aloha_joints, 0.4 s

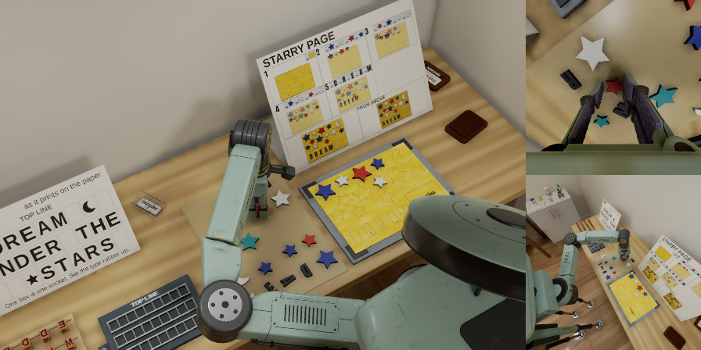R joints -66 99 80 107 78 97 78, 687 98 873, 0 0 -100, -87 50 0, 32. Torso joints 587. Base. Camera -101 448 2147, 54 -25 -80, -48 -88 -5
[-1.160, 1.726, 1.390, 1.869, 1.368, 1.696, 1.359, 0.27, 0.587, 0.000, 0.000, 0.000]

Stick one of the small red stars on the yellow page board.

[-1.160, 1.726, 1.390, 1.870, 1.367, 1.696, 1.357, 0.15, 0.587, 0.000, 0.000, 0.000]
